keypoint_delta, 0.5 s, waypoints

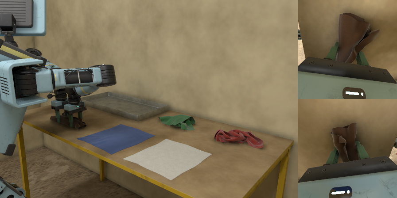R -409 549 1505, 0 100 0, -60 1 -80, 50. L -504 548 1575, 1 100 0, 59 0 80, 50. Base. Camera 1366, 0 26 97, 100 -1 0

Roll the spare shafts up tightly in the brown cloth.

R500493500497501497503501504 L500493500497501496503501504
